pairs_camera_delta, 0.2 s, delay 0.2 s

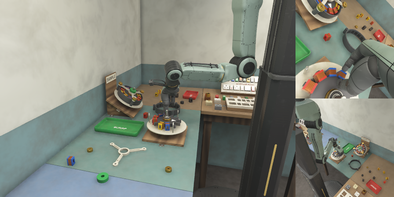R 95 72 1080, 0 97 23, 3 -23 97, 12, tips 19 35 148, 21 78 151, 8 54 76, -14 52 68. Base. Camera 512, 0 -95 -32

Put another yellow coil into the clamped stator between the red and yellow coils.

grip=+6 thumb thumb_x=+0 thumb_y=-5 thumb_z=+1 index index_x=+0 index_y=+5 index_z=+0 middle middle_x=+0 middle_y=-1 middle_z=+11 ring ring_x=+0 ring_y=-3 ring_z=+11 | base forward=+0 left=+0 turn_left=+0.0
